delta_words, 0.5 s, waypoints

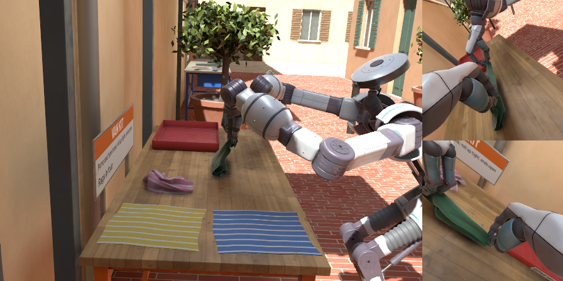R 123 471 1947, -3 100 0, -100 -3 -5, 0, tips 23 53 151, 30 70 154, 6 66 152. L 115 450 1730, -1 100 3, 3 3 -100, 0, tips 22 -52 151, 30 -70 153, 7 -69 153. Base. Camera 1459, 1 26 97, 100 -4 0

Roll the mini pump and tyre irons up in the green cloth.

R right 21 down 18t501513495i499487495m500498499 L right 25 down 21 tipaway 0t502487495i500511496m500504498 B500500500
